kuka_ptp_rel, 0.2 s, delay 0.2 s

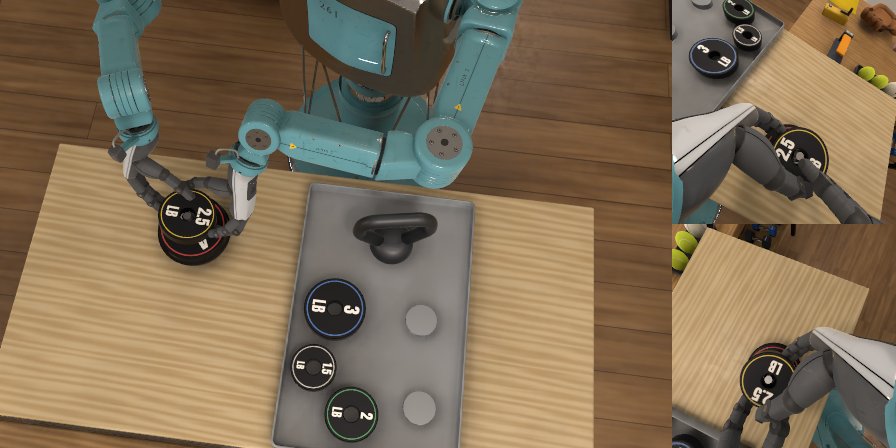R joints 87 23 -57 78 70 -95 131, 626 -87 142, 12 76 -64, 23 -64 -73, 86, tips 15 -3 124, 20 97 126, 4 97 125. L joints 99 15 -84 88 63 -77 166, 614 -33 135, 38 -72 -57, -31 -69 66, 85, tips 15 3 124, 21 -96 125, 4 -97 125. Torso joints 250. Base. Camera 905 389 1313, -31 -16 -94, -50 87 1

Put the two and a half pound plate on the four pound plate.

R: PTP_REL {A1 -1.25, A2 0.43, A3 -1.71, A4 -0.12, A5 -0.23, A6 2.47, A7 -0.20}
R: GRIP(69.9)
R: SET_index({index_x 1.2, index_y 0.3, index_z -0.1})
L: PTP_REL {A1 -1.96, A2 0.12, A3 -1.01, A4 -0.17, A5 -1.87, A6 1.56, A7 0.42}
L: GRIP(69.3)
SET_torso({t1 1.9})
